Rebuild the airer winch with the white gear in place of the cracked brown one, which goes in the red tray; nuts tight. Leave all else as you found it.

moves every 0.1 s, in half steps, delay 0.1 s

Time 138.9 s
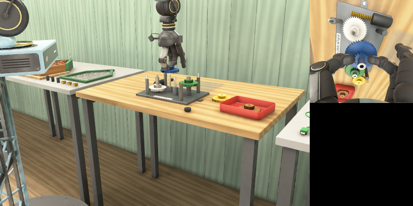C518 R516562586501600504547496588029t500473658i530595676m500525660r470595676e456406539

hold
R500500500
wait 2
R500502500
R500506500
R500508500
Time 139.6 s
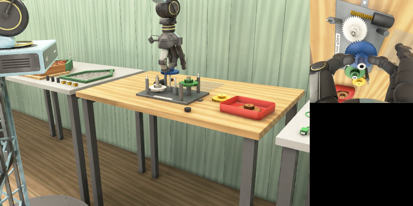C518 R517562586502600504547496588029t500473658i530595676m500525660r470595676e456406539

R499510498
R499510498
R499510498
R500512500
R500512500
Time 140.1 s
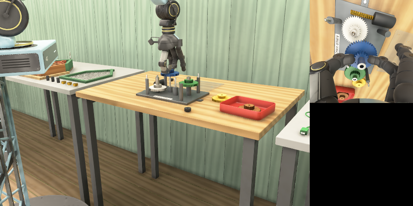C518 R516565586502600504547496588029t500473658i530595676m500525660r470595676e457407540

R500514500
R500512500
R500512500
R500512500
R500514500
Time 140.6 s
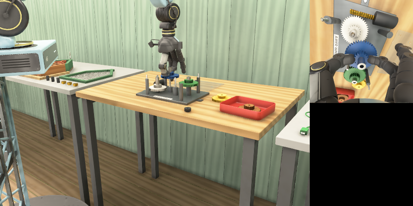C518 R516568586502600504547496588029t500473658i530595676m500525660r470595676e458409541

R500514500
R500514500
R500512500
R500512500t500504499m500492497r500499500
R500512500
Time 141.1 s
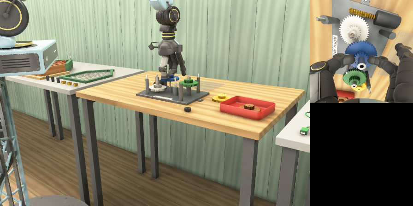C518 R516570586502600504547496588029t500473658i530595676m500525660r470595676e460411541

R500514500
R500514500
R500514500
R500512500
R500512500
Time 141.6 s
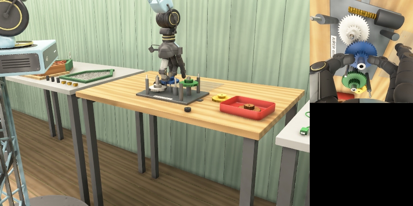C518 R517574586502600504547496588029t500472658i530595676m500524660r470594676e461413542

R500512500
R500514500
R500514500
R500514500
R500512500
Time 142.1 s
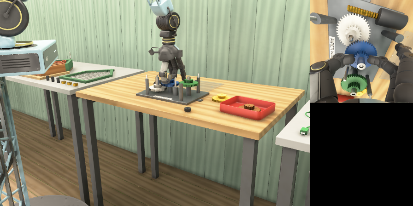C518 R517577586502600504547496588029t500472658i530595676m500524660r470594676e463415543

R500512500
R500514500
R499512498
hold
R500502500
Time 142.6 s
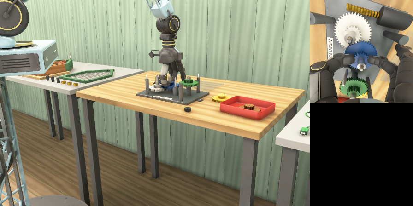C518 R517579586502600504547496588029t500472658i530595676m500524660r470594676e464416544

R500502500
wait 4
Rt500503499m500495498
Rt500501500m500499500
Rt500499500m500501500
hold
Rt500499500
R500500500t500498500m500501500
R500486500t500495500m500504500
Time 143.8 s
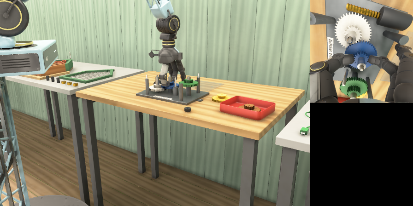C518 R517579586502600504547496588032t500471658i530595676m500526660r470594676e464416544

R502468499t500493501i500512494m500507500r500513494
R506446494500496500500t500495500i500517491r500517491
R514434489500492500500t500498500i500517490m500503500r500517490
R533434474500484500500i500514490r500515490
R551444460500478500500i500511491r500514489
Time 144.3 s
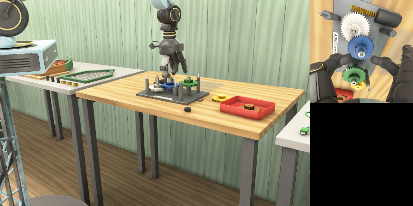C518 R520565583502600504542496591044t500466658i530613666m500533660r470613666e459409537

R560458452500474500500i500511491r500511491
R561472451500474500500
R557500456500474500500
R552530459500476500500
R537556472498484501500i500501499r500505496
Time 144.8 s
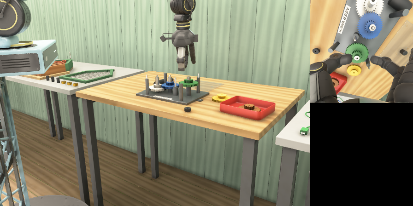C518 R534561572501600504520496598044t500466658i530624658m500533660r470620661e466411525

R519562485500492500500
R507556496r500505496
R502542499r500502498
R500522500
R498510501
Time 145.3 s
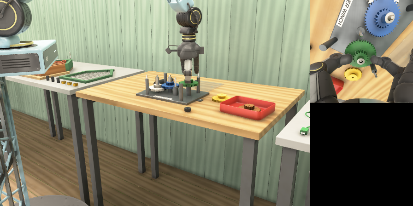C518 R537573570501600504517496599044t500466658i530625657m500533660r470623658e472419526

Rr500502498
hold
Rt500503500m500498500r500502498
R499502498t500506500m500495500
Rt500510500m500492500
Rt500511500m500490500
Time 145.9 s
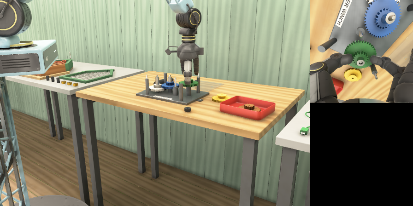C518 R537573570501600504517496599038t500469658i530625657m500530660r470622660e472418526

Rt500499499i500499501m500499499
R500502500500498500500t500499499i500496504m500498498r500500499
Rt500501497i500493506m500495496r500496503
R500502500i500493506r500493506
Rt500504499i500492506m500495499r500493505
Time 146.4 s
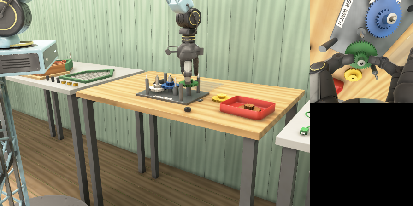C518 R537573569501600504516496599031t500471657i530620661m500526659r470616664e472418526

Rt500503500i500492506m500498500
Rt500502500i500492506r500499500
R500498500i500493504m500498500r500498501
R500496500i500497502r500497502
R500492500r500496502
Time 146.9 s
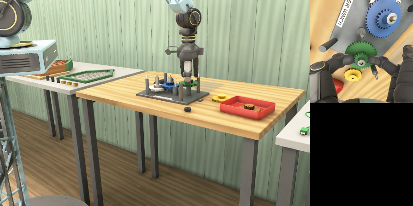C518 R537573569501600504516496599031t500471658i530609669m500526660r470611668e472418526

R500490500i500498501
R500486500i500498501m500497499
R500482500
R500472500
R500462500t500503499i500499500m500496498r500499501
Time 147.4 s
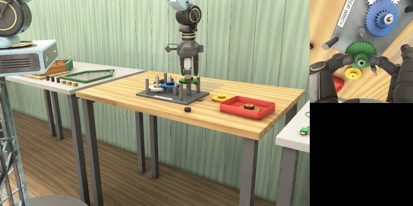C518 R537569569501600504516496599031t500471658i530607670m500526660r470607670e470415525

R500448500t500504499i500497502m500495498r500497502
R498440501500502500500i500494503m500494498r500494503
R488438503500512500500t500504499i500492504m500493498r500493504
R476444503500524500500m500492497r500493504
R466460506498532501500t500505498i500494503r500494503
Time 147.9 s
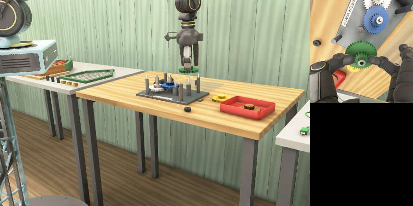C518 R535555570502600504521496598030t500472658i530600673m500525660r470601673e461407523

R461480506499536503500
R460500504501538502500r500497501
R460512504500536500500
R463530505500534500500
R468548506498528501500
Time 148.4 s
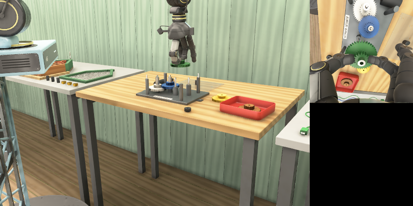C518 R525552571502600504551496586030t500472658i530596676m500525660r470595676e454402529

R482556502498518501500
R494548502
R497528499
hold
R500502500
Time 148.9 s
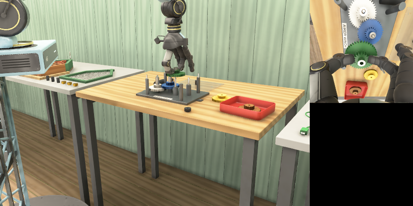C518 R522562572502600503560496580030t500472658i530596676m500525660r470595676e457405533

hold
hold
R497504499
R497506499
R498510501
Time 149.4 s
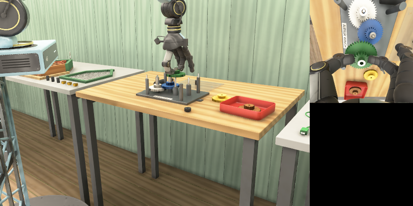C518 R522563572502600503560496580030t500472658i530596676m500525660r470595676e458405533

R500510500
R500510500
R499512498
R500514500
R500514500
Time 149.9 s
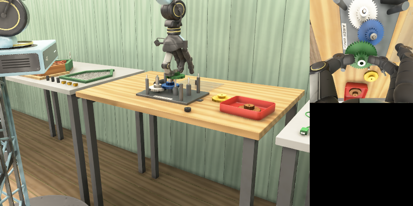C518 R522565572502600503560496580030t500472658i530596676m500525660r470595676e459407533

R500512500
R500510500
R500512500
R500512500
R500514500
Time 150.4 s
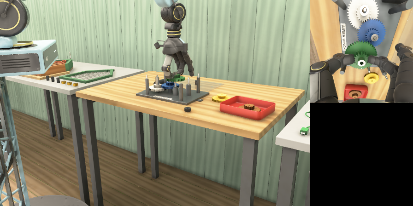C518 R522568572502600503560496580030t500472658i530596676m500525660r470595676e460409534

R500512500
R500512500
R500512500
R500514500
R500514500
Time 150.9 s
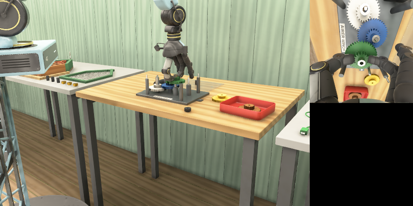C518 R522571572502600503560496580030t500472658i530596676m500525660r470595676e462410535

R500512500
R500512500
R500512500
R500514500
R500514500
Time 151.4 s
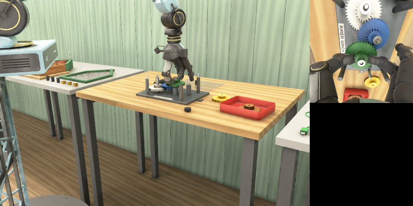C518 R522573572502600503560496580030t500472658i530596676m500525660r470595676e463412535

R500514500
R500512500
R500510500
R500508500
hold
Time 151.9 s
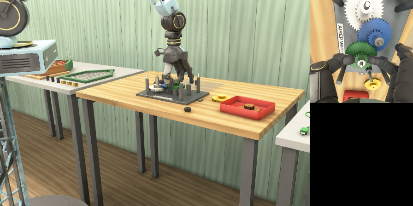C518 R522576572502600503560496580029t500472657i530596676m500525659r470595676e464413536

R500502500
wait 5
Rt500503499m500496498
Rt500501500m500499500
Rt500499500m500501500
R500502500
Rt500499500m500501500
R500500500t500499500m500501500
R500486500t500495500m500504500
R502470499t500492500i500514492m500507500r500514493
R507450496500498500500t500493500i500517491m500506500r500520489
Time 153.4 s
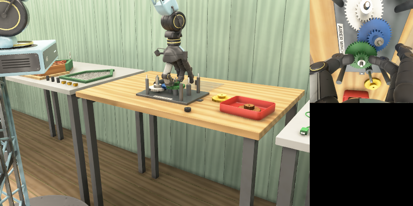C518 R522574572502600503560496580037t500469658i530596676m500529660r470595676e463411535

R515442493500496500500t500496500i500517490r500520488
R536446489500494500500t500499500i500515490m500501500r500516489
R554464484500492500500i500513490r500511491
R576486477500490500500r500507494
R587504473501490502500r500504496
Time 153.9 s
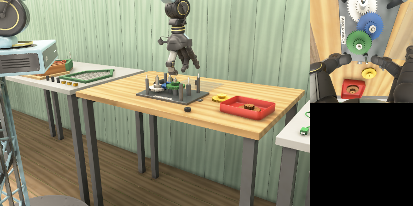C518 R530562569503600503556496583046t500464657i530621660m500534660r470621660e462409529

R587512473501490502500i500502498
R584518475500488500500
R582528476501488497500i500501499
R585540474501488497500
R589548471502488499500
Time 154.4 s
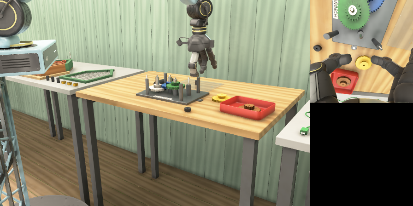C518 R552566562502600503547496588046t500464657i530624657m500534660r470624657e475422523

R587550473500490500500
R573552477501490497500
R557554482501492497500
R533550488
R516542495
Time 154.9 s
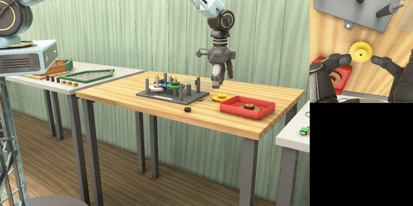C518 R571578556501600504539496592046t500464658i530624657m500534660r470624657e487440520

R504526500
hold
R500502500
hold
hold
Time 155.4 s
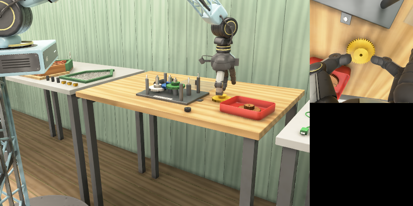C518 R572583556502600504539496592046t500464658i530624657m500534660r470624657e488442520

hold
R498516501
R499530503
R501534502
R500524500
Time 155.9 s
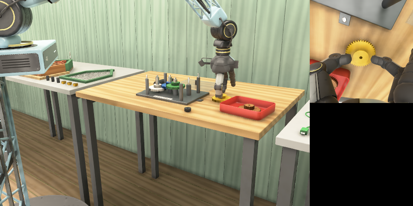C518 R572587556502600504539496592046t500464658i530624657m500534660r470624657e489444521

R499512498
R500506500
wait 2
R500502500500498500500m500498500
Rt500504500m500495500
R500500500t500507500m500492500
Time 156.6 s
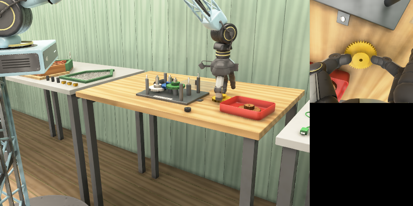C518 R572589556502600504538496592045t500464657i530624657m500533660r470624657e490445521

Rt500510500m500490500
Rt500505500m500495500
Rt500500499m500499499
Rt500501499i500497503m500495497r500497503
Rt500503498i500493506m500492496r500494505
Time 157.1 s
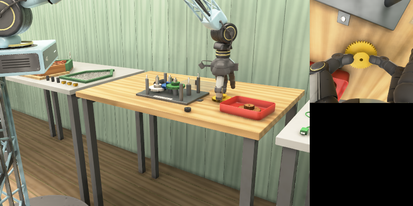C518 R572588556502600504538496592036t500469658i530624657m500528661r470624657e490445521

Rr500493506
Rt500505498i500492506m500492497r500492506
R500500500i500492506r500492506
R500496500i500492506r500492506
R500492500i500492505r500492505
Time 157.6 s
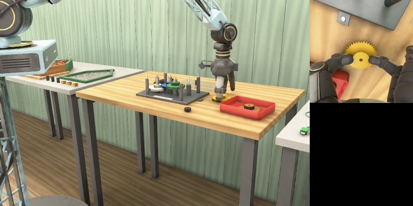C518 R572588556502600504538496592034t500469657i530614666m500527660r470614665e489445521

R500490500i500492505r500492505
R500488500i500492505r500492505
R500482500i500492505r500492505
R496472500r500492504
R488462503500498500500
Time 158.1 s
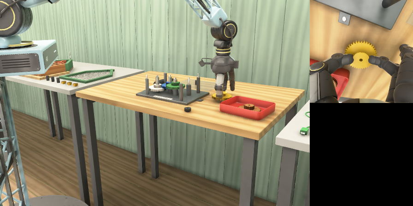C518 R572584556502600504538496592034t500469657i530602673m500527660r470602673e488442521

R475448509500496500500r500495502
R464436514500492500500r500496502
R453420519500490500500
R445412521498488501500
R441414523499488503500
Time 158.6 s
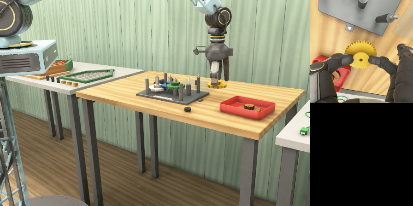C518 R563568559502600504533496594034t500469657i530600675m500527660r470595676e479426520

R440424525499488503500
R440434522501488502500
R437444524501486502500
R432468524499486503500
R431500526498486501500
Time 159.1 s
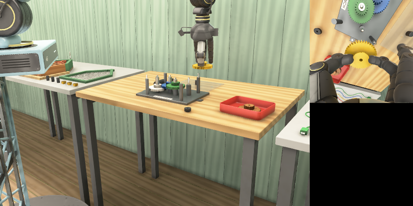C518 R548550565502600504522496598034t500469657i530600675m500527660r470594676e466410520

R441534523498488501500
R459556517501490502500
R479562509
R494552502
R497528499
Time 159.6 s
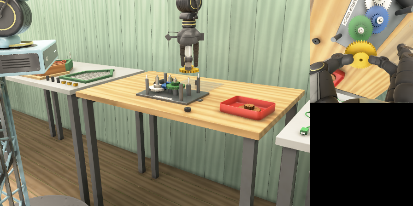C518 R537559570501600504514496599034t500469657i530600675m500527660r470594676e466411522

hold
hold
hold
hold
R502504499
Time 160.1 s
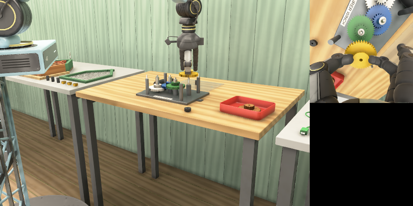C518 R537562570500600504514496599034t500469657i530600675m500527660r470594676e468413522

R502508499
R501510497
R501510497
R499510498
R500512500
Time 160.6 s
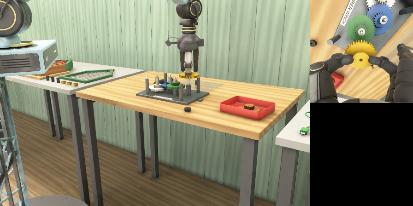C518 R537564569500600504514496599034t500469657i530600675m500527660r470594676e469414522

R500514500
R499514498
R499514498499500498500
R500512500
R500512500
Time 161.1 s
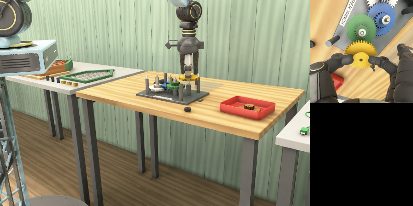C518 R537567569501600504514496599034t500469657i530600675m500527660r470594676e470415524

R502512499
R500514500
R500514500
R500514500
R500514500
